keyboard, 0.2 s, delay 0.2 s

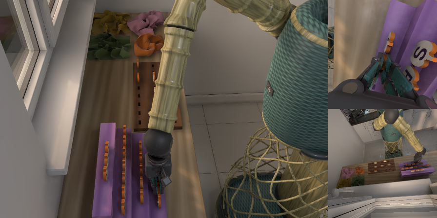R -11 972 642, 0 100 1, -100 0 -6, 7. Camera 1026, 1 69 72, 100 -1 0

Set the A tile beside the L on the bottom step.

> z14
